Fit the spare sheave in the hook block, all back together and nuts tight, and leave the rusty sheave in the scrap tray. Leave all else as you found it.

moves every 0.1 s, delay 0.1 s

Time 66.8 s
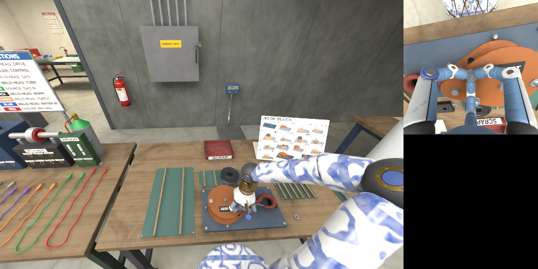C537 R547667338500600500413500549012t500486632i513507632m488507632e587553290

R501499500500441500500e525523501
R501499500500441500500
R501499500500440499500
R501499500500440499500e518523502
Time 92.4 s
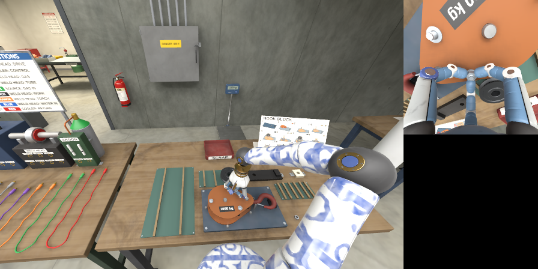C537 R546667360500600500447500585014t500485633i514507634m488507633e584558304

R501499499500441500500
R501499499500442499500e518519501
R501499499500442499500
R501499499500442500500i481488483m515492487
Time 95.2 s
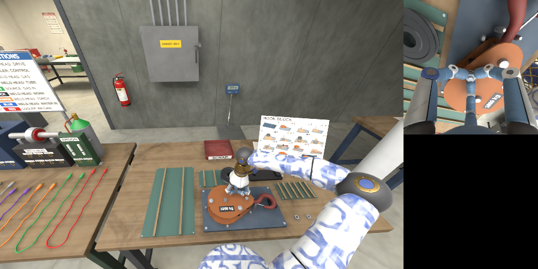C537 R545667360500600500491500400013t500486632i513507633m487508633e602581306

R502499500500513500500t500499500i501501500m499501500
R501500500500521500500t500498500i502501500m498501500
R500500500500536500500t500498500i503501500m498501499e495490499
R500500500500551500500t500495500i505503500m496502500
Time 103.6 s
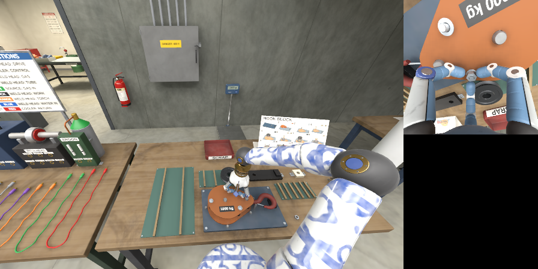C537 R546667359500600500447500585024t500480632i517510632m482510632e585559304

R500500500500560500500e478486499
R500499500500560500500
R500499500500560501500
R500500500500559501500e480489500
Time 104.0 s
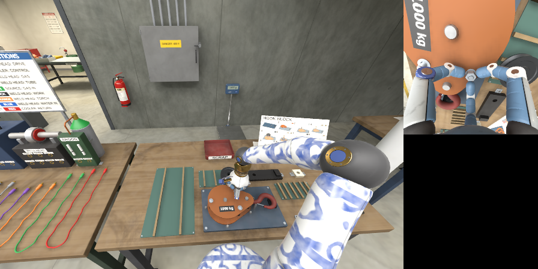C537 R546666359500600500532500595024t500480632i517510632m482510632e575552303

R499500500500560501500
R500500500500560500500
R500499500500560500500e481493500
R500499500500560501500
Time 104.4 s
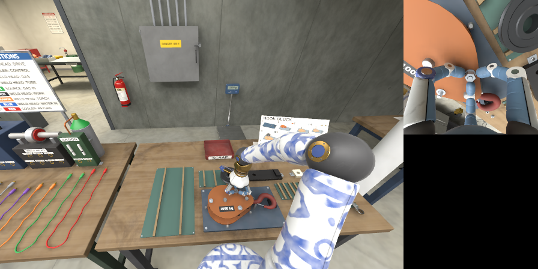C537 R546667359500600500594500534024t500480632i517510632m482510632e566548303

R500500500500560501500
R499500500500559500500
R499500500500559500500e485496501
R500499500500556500500
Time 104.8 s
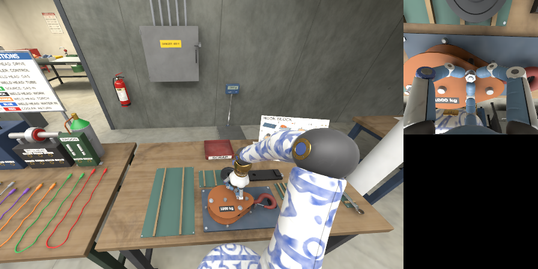C537 R546666359500600500585500448024t500480632i517510632m482510632e558545304

R501500500500536500500
R500500500500513500500
hold
hold
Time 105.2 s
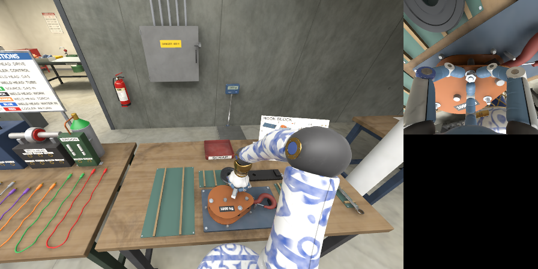C537 R546667360500600500555500417024t500480632i517510632m482510632e554544304

R499500500500498500500t500505500i496498500m504498500
R499500500500497500500
R500500500500496500500t500505500i496498500m504498500
R500499500500493500500t500504500i496497500m504498500
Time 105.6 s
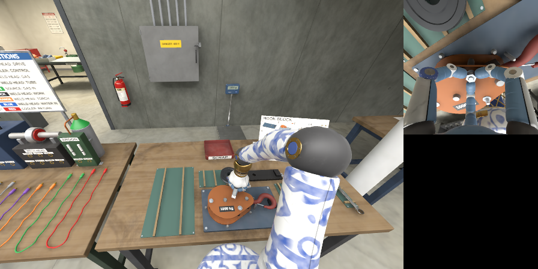C537 R546667360500600500558500418017t500484632i514509632m485509633e554544304

R500499500500486500500t500499500i496497500m499500500
R501500500500478500500t500500499i498499498m502499498
R501500500500462500500t500503497i495497495m506497495
R500500500500448500500t500506496i493496494m510495494e517504499
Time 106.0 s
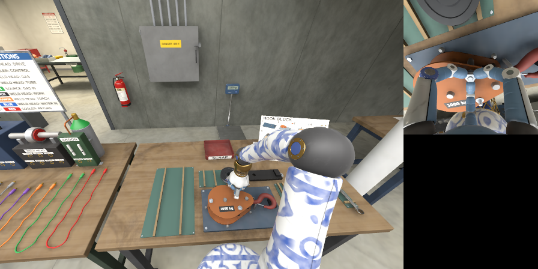C537 R546667360500600500577500437015t500484632i512508632m486508632e556545304

R500499500500441499500i494495495
R500499500500441499500m508496496e519506499
R500499500500441500500t500505497
R501499500500440500500
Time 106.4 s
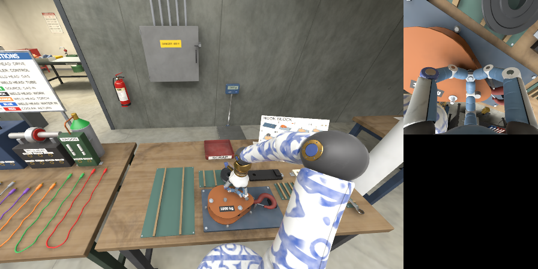C537 R546666359501600500598499518012t500486632i512507631m487507632e563547304

R501499500500441500500m507496495e521508500
R501499500500441500500
R501499500500441500500e523511500
R501499500500440500500
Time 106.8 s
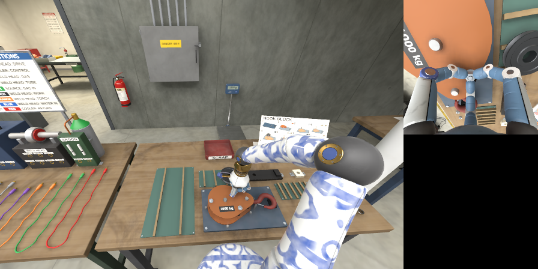C537 R546666359500600500548500588012t500485632i512506631m488507632e572550303

R501499500500440500500
R501499499500441499500e523515500
R501499499500441499500
R501499500500441500500
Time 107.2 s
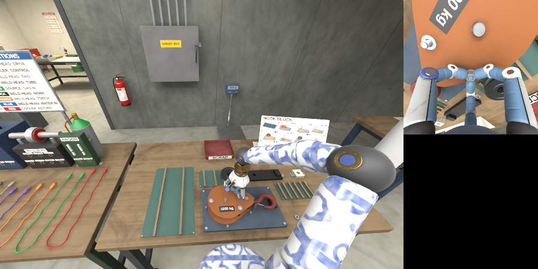C537 R546666359500600500462500592012t500486632i513507632m488507632e581556304

R501499500500441500500e522518501
R501499500500440500500
R502499500500440500500
R501499500500441499500e517520501
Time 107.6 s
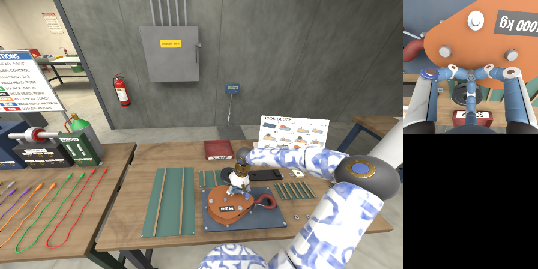C537 R546667359500600500404500529012t500486632i513507632m488507632e590564304

R501499500500440499500i492495494
R502499500500441500500m506495495
R502499500500440500500i492494494e515520502
R501499500500440499500
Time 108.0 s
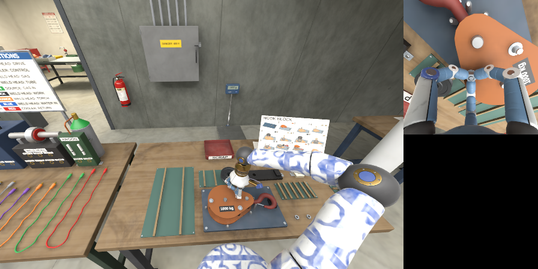C537 R546666360500600500417500444012t500487631i512508632m487508632e597571305

R501499500500440499500e511519502
R501499499500444500500i494494495
R501499500500465500500
Rm509495494
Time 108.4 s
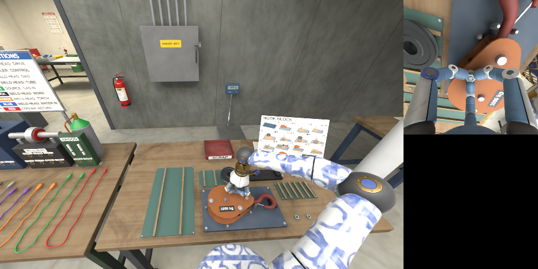C537 R546666359500600500485500401012t500486632i511507631m486507632e602580305

hold
hold
R500500500500500500500
hold
hold
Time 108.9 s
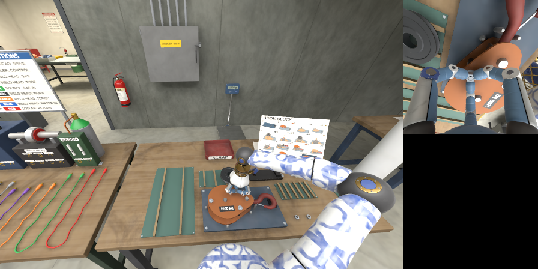C537 R546666360500600501490501400012t500486631i511507631m486507632e602580306

hold
R501499500499503500500t500502498i497497497m505497496
R501499500499506500500t500501500i499499500m501499500
R501500500500513500500t500499500i501500500m499500500
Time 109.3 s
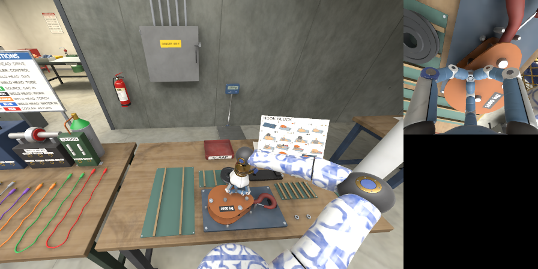C537 R546666360500600501489501401012t500486632i511507631m486507632e602580306

R501500499500523500500t500498500i501501500m499500500
R500500499499539501500t500497499i502501499m499500499e494490499
R500500500499553501500t500497500i503502500m498500499
R500500500500559500500t500497500i503502500m497501499e489482498
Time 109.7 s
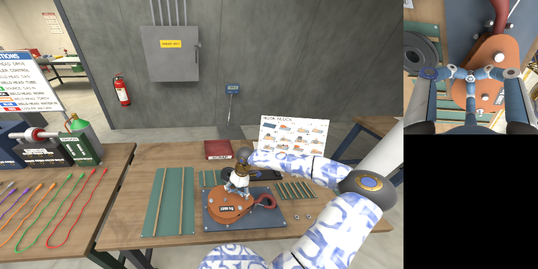C537 R546666359500600500456500410017t500484632i513508632m484509633e601577305

R500500500500560500500
R499500500500560501500i502501500
R499500500500560501500t500499500m501500500e485481498
R500499500500560500500t500499501i502500501
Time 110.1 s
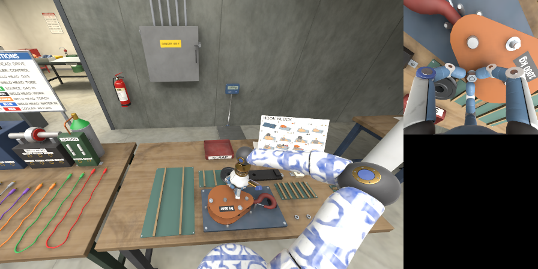C537 R546666360500600500403500477023t500481632i516510632m481510632e595569304

R500499500500560501500t500499501e483482499
R499500500500560501500
R500500500500561501500e481483499
R500499500500559501500
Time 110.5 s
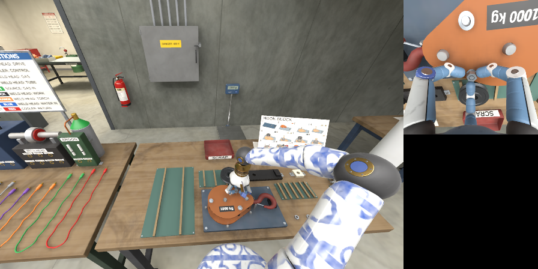C537 R546666360500600500422500562024t500480632i517510632m483510632e587561304

R500499500500559501500
R500500500500560500500e479486499
R499500500500560500500
R500500500500560501500
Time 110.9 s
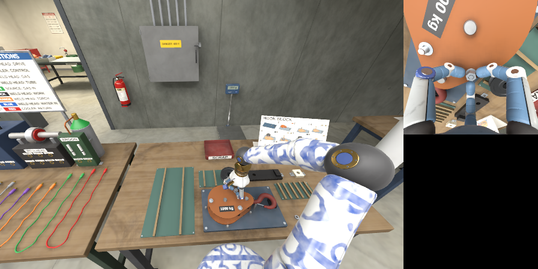C537 R546666360500600501500499600024t500480632i517510632m483510632e578553303

R500499500500560501500e479489500
R500499500500560501500
R500500500500560501500
R499500500500560500500e481493500
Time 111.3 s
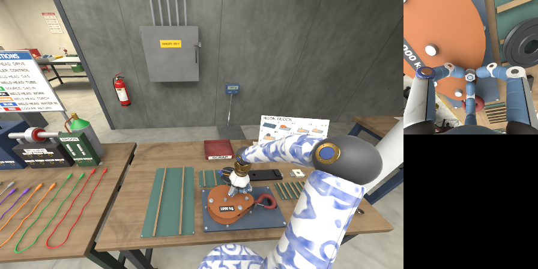C537 R546666360500600500578500563024t500480632i517510632m483510632e568549303

R499499500500560500500
R500499500500560501500
R500500500500560501500
R500500499499560500500e485496501
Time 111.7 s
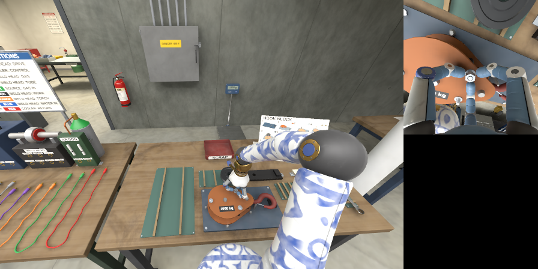C537 R546666360500600500598500479024t500480632i517510632m483510632e560546303

R500499500500556500500
R500500500500535500500
R500500500500513500500
hold
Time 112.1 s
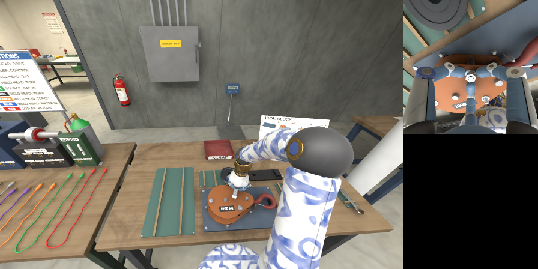C537 R546666360500600500557500418024t500480632i517510632m483510632e555544303

hold
Rt500503500i498499500m502499500
R500500500500498500500t500505500i496498500m504498500
R500500500500495500500i496498500
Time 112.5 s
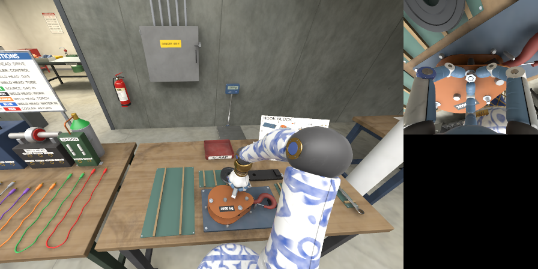C537 R546666360500600500556500417021t500482632i517509632m483509632e554544303

R500500500500492500500t500504500i496498500m504498500
R500500500500486500500t500499500i496498500m499500500
R500500500500478500500t500499500i499500500m501500500
R500500500500463500500t500502498i497498497m504498497e512503500
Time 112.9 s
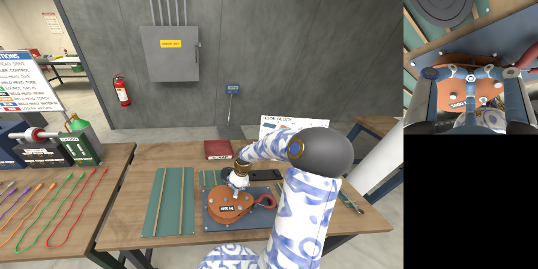C537 R546666360500600500569500428016t500484633i513508633m485508633e555544303

R500499500500448499500t500505497i494496495m508496495
R501499500500442499500t500507496i492494493m509495494
R500499500500441500500i493495495e519506499
R500499500500441500500
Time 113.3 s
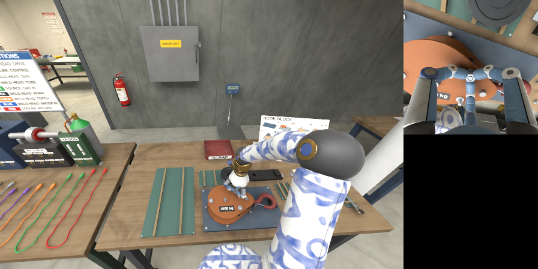C537 R546666359501600500600499496012t500485632i512507632m487507632e560546303

R501499500500440500500t500505497e521507499
R501499500500441500500
R501499500500441500500e522509500
R501499500500441500500
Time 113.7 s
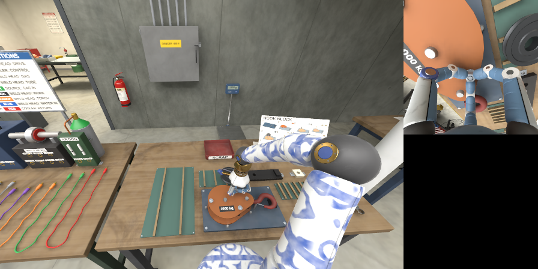C537 R546666359500600500566500575012t500485632i512507632m487507632e569549303

R501499500500440500500e523512500
R501499500500441500500
R501499500500441500500e523515500
R501499500500440499500
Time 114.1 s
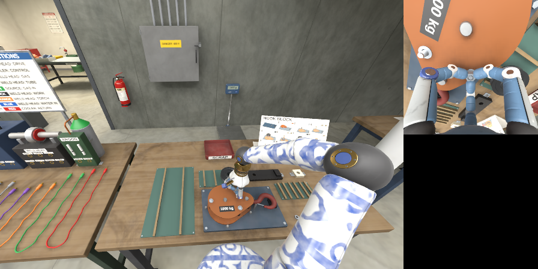C537 R546666359500600500483500599012t500485632i512507632m488507631e578554303

R501499500500441499500e523517501
R501499500500441500500
R502499500500440500500
R502499499500440500500i491496494m506496496e519520501
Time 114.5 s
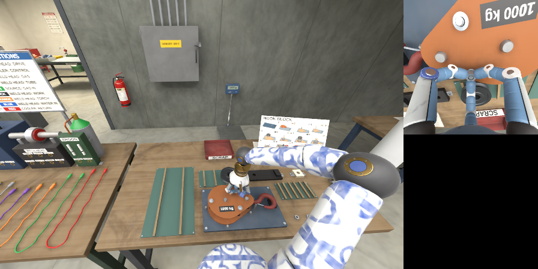C537 R546666359500600500413500549012t500486632i513507632m488507631e588561304

R501499500500441499500
R501499500500440499500e517521502
R501499500500440499500m507495495
R501499500500441500500i492494494
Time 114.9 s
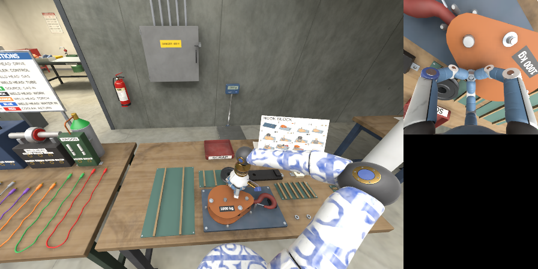C537 R546666360500600500407500463012t500487631i512509632m487508632e596570305

R501499499500440500500m508495494e513520502
R501499499500440499500
R502499499500444499500
R501499499499465500500e506512501
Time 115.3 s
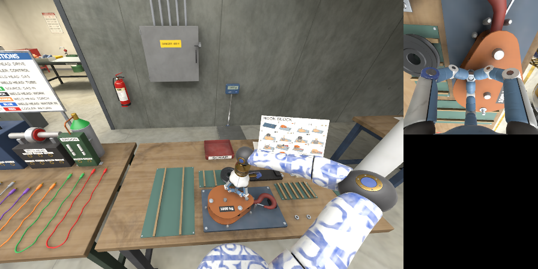C537 R546666359500600501469501405012t500487631i511508632m487508632e601578305

R501499500499487500500
hold
hold
R500500500500500500500
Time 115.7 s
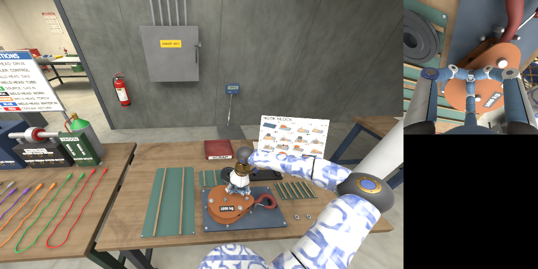C537 R546666360500600500490500400012t500486632i511508632m486507632e603581306

hold
hold
hold
R501499500500503500500t500503498i494495496m508496495
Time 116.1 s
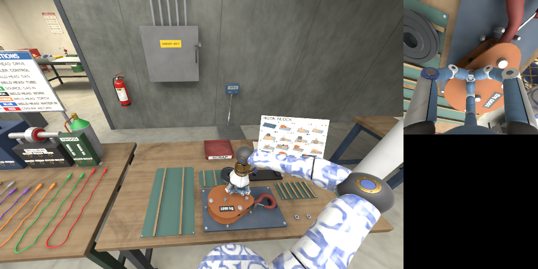C537 R546666360500600501491501400012t500486631i511508632m487507632e603581306

R501499499500507500500t500501499i498498498m504498498
R501500499499514500500t500499500i501500500m500499500
R501500500499523501500t500499500i501501500m499500500
R501500500500538501500t500498500i501501500m499501500e495490498
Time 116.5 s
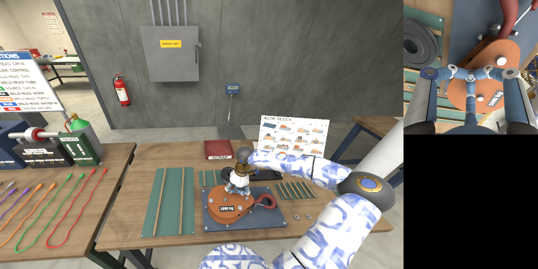C537 R546666360500600500477500403014t500485632i512508632m486508633e602580306

R500500500500553500500t500498500i502502500m498500500
R500500499499560500500t500496500i503502500m497501499e488482499
R499500500499560501500
R499500500500560501500m498500499e486481498
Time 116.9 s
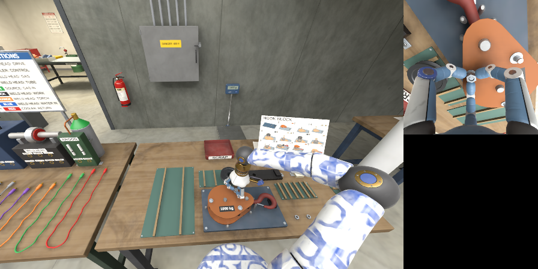C537 R546666359500600500415500447021t500482632i515510633m483510633e599573305

R499500500500560500500t500499500i502501500m500500499
R500500499500560500500i502500500m501500500e484481498
R500500500500560501500t500499501i502500500m501500500
R500500500500560501500
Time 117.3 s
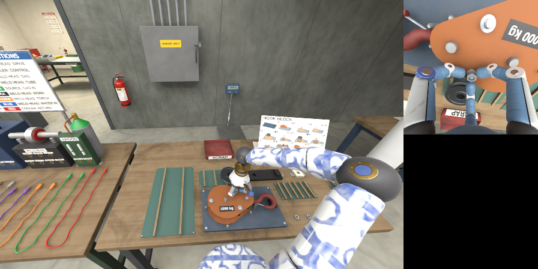C537 R546666359500600500405500533024t500481632i517510633m482510632e592565304

R500499500500560501500e480482499
R500499500500560501500
R500500500500560501500e480485499
R499500500500560500500
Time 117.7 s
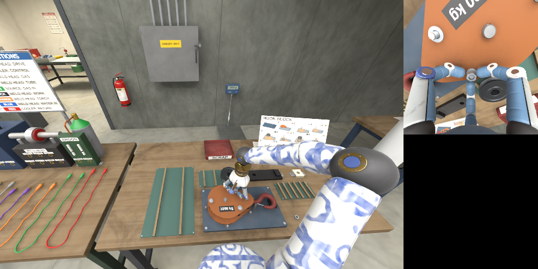C537 R546666360500600501467499594024t500480633i517510633m483510632e583557303

R500499500499560500500
R500499500500560501500e479488499
R500500500500560501500
R500500499500560501500
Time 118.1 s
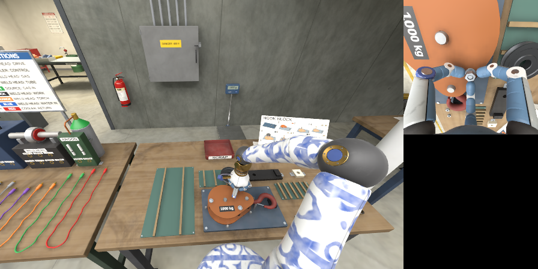C537 R546666359500600500553500585024t500480633i517510633m483510632e573551303

R499499500500559500500e481491500
R500499500500559500500
R501500500500559500500
R500500500500560500500
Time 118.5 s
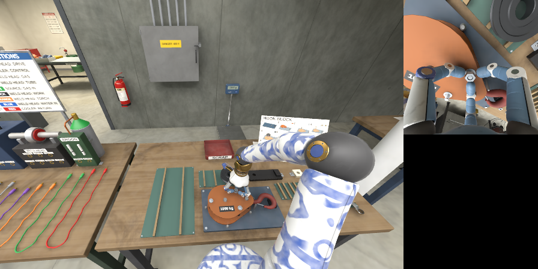C537 R546666359500600500599500512024t500480633i517510633m483510632e565547303

R499499500500560500500e484496500
R499499500500560501500
R500500500500556501500
R500500500500535500500
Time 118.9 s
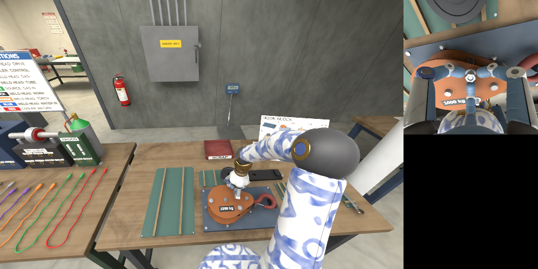C537 R546666359500600500572500430024t500480633i517510633m483510632e557545303

hold
hold
hold
Rt500503500i498498500m502499500
R500500500500498500500t500505500i496497500m504498500
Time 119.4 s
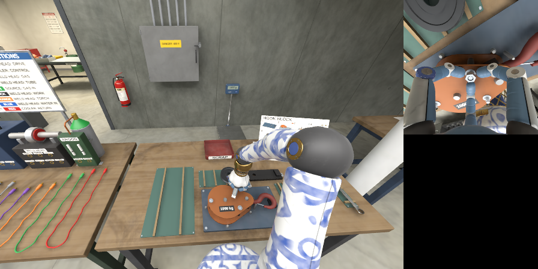C537 R546666359500600500556500417024t500480633i517510633m483510632e554544303

R500500500500495500500t500505500i496497500m504498500
R500500500500492500500t500504500i495498500m504498500
R500499500500487500500t500504500i495498500m504497500
R500499500500478500500t500499500i499500500m500499500
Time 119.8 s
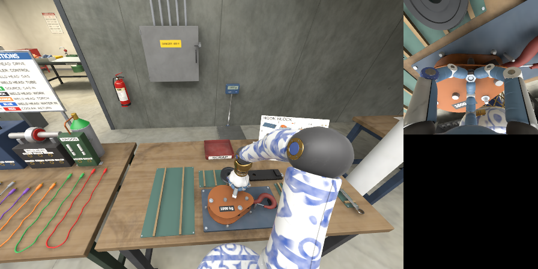C537 R546666359500600500561500421015t500485633i514508633m486508633e555544303

R500500500500462500500t500502498i497498497m504498497e513503500
R501500500500448499500t500504496i494495494m508497494
R501500500500442499500t500506495i491493492m510496493
R500499500500441500500t500506496i492494494e520506499
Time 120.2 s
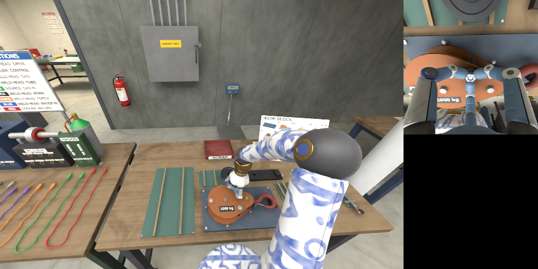C537 R546666359500600500593500463013t500485632i512508632m486507632e559545303

R500499500500440500500i493495495m508497495
R501499500500440500500
R501499500500440500500i493495495e522508500
R501499500500440500500
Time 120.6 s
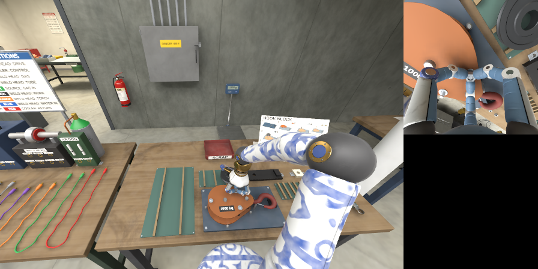C537 R546666359500600500587500549012t500486632i512507632m487507632e567548303

R501499500500440500500e523511500
R501499500500441500500
R501499500500441500500e523514500
R501499500500440499500
